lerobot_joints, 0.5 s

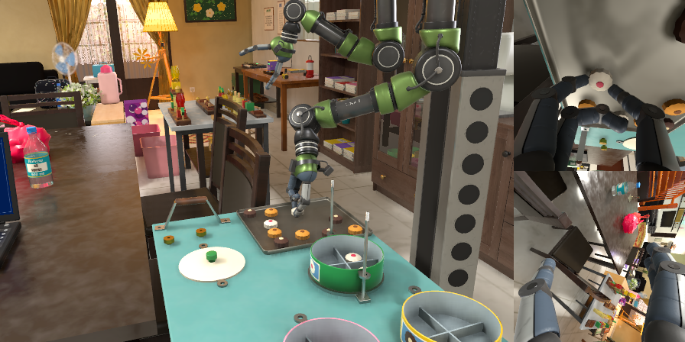R joints 12 -12 135 0 -109 0, 475 -305 1146, 79 -17 -59, 58 -12 80, 126, tips 0 -75 146, 12 74 147, -12 74 147. L joints -17 -9 82 -37 -85 -46, 396 205 824, 24 0 -97, -25 97 -6, 4, tips 0 21 146, 12 -23 148, -12 22 98. Torso joints 816. Base. Camera 515 1289 1288, -2 -95 -31, -100 3 -3
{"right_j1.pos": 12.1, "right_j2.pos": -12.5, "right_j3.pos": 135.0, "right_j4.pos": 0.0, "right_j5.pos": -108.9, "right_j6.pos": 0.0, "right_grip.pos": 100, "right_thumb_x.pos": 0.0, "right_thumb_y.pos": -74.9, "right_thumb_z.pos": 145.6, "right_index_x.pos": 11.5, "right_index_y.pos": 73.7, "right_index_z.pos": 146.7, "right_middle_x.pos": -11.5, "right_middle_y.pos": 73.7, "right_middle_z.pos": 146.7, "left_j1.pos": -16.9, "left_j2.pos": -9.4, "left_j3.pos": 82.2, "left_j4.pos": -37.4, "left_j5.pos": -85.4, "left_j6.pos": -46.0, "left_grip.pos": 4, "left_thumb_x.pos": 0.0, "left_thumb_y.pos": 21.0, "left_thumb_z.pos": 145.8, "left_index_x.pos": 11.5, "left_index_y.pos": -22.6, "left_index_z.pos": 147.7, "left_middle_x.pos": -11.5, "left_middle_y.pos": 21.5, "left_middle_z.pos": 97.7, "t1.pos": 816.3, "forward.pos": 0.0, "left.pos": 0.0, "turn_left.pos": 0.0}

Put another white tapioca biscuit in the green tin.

{"right_j1.pos": 12.1, "right_j2.pos": -12.5, "right_j3.pos": 135.0, "right_j4.pos": 0.0, "right_j5.pos": -108.9, "right_j6.pos": 0.0, "right_grip.pos": 100, "right_thumb_x.pos": 0.0, "right_thumb_y.pos": -74.8, "right_thumb_z.pos": 145.6, "right_index_x.pos": 11.5, "right_index_y.pos": 73.6, "right_index_z.pos": 146.8, "right_middle_x.pos": -11.5, "right_middle_y.pos": 73.6, "right_middle_z.pos": 146.8, "left_j1.pos": -15.3, "left_j2.pos": -10.8, "left_j3.pos": 88.4, "left_j4.pos": -37.2, "left_j5.pos": -89.4, "left_j6.pos": -48.9, "left_grip.pos": 0, "left_thumb_x.pos": 0.0, "left_thumb_y.pos": 16.2, "left_thumb_z.pos": 144.5, "left_index_x.pos": 11.5, "left_index_y.pos": -18.2, "left_index_z.pos": 146.7, "left_middle_x.pos": -11.5, "left_middle_y.pos": 21.5, "left_middle_z.pos": 97.9, "t1.pos": 816.3, "forward.pos": 0.0, "left.pos": -0.1, "turn_left.pos": 0.0}
